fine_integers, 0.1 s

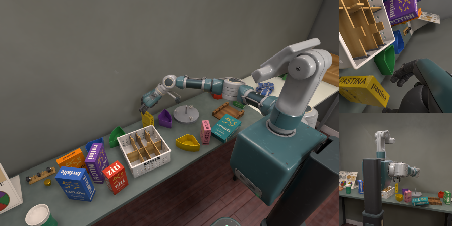R 717 91 167, 49 8 -87, -16 99 0, 49, tips 15 15 124, 24 78 126, 6 79 126, -9 40 66, -21 39 59. Base. Camera -116 509 921, 63 -43 -65, -57 -82 -1
71742,9107,16651,-2080,26135,554,4863,1484,1484,12445,2374,7839,12582,649,7855,12560,-950,4015,6570,-2137,3873,5908,0,0,0

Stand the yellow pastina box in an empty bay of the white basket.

71727,9257,15839,-2079,26139,552,4878,1492,1467,12446,2370,7846,12579,646,7862,12556,-954,4010,6529,-2085,3884,5863,4,-14,-1
